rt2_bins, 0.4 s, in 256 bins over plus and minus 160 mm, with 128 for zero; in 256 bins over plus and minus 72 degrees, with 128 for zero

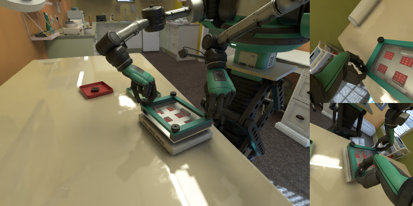R 493 -101 95, 0 1 -100, -75 66 0, 16, tips 14 30 124, 25 62 125, 6 59 124, -10 43 56, -22 41 51. L 367 94 95, -1 1 -100, -58 -82 0, 15, tips 16 -33 123, 23 -66 125, 6 -60 124, -10 -43 56, -22 -42 51. Base. Camera 780 372 380, -51 -72 -47, -82 58 1

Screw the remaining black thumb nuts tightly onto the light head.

0 128 128 128 127 127 123 252 129 125 129 127 130 128 128 131 129 128 128 128 128 128 128 128 128 127 128 128 123 253 128 129 129 128 129 128 128 126 129 128 128 128 128 128 128 128 128 128
